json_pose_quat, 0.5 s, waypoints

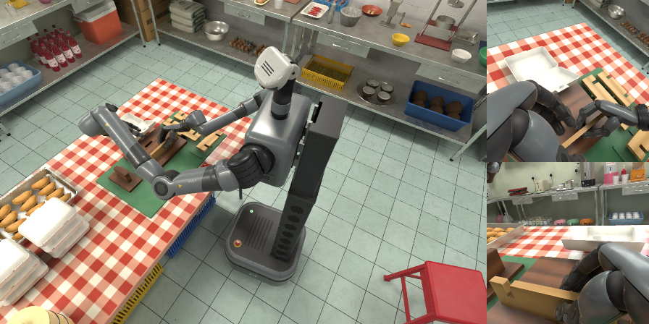R 601 3 839, 14 70 -70, 99 -12 8, 7, tips 17 37 123, 25 60 125, 6 59 124, -14 58 121. L 624 104 1016, -63 -39 -68, -76 51 41, 34, tips 17 -22 123, 26 -72 124, 6 -72 124, -13 -40 67. Base. Camera -90 713 1920, 21 -57 -80, -93 -38 2
{"right": {"position": [0.601, 0.003, 0.839], "rotation": [0.230, -0.681, -0.621, -0.314], "gripper": 0.007, "thumb": [0.017, 0.037, 0.123], "index": [0.025, 0.060, 0.125], "middle": [0.006, 0.059, 0.124], "ring": [-0.014, 0.058, 0.121]}, "left": {"position": [0.624, 0.104, 1.016], "rotation": [0.402, 0.494, -0.771, -0.006], "gripper": 0.034, "thumb": [0.017, -0.022, 0.123], "index": [0.026, -0.072, 0.124], "middle": [0.006, -0.072, 0.124], "ring": [-0.013, -0.040, 0.067]}, "base": [0.000, 0.000, 0.000]}

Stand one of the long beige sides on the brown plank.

{"right": {"position": [0.589, 0.012, 0.838], "rotation": [0.230, -0.681, -0.621, -0.313], "gripper": 0.000, "thumb": [0.019, 0.055, 0.116], "index": [0.024, 0.047, 0.120], "middle": [0.006, 0.053, 0.121], "ring": [-0.013, 0.055, 0.120]}, "left": {"position": [0.624, 0.105, 1.016], "thumb": [0.017, -0.021, 0.123], "middle": [0.006, -0.073, 0.124], "ring": [-0.013, -0.041, 0.067]}, "base": [0.000, 0.000, -0.001]}
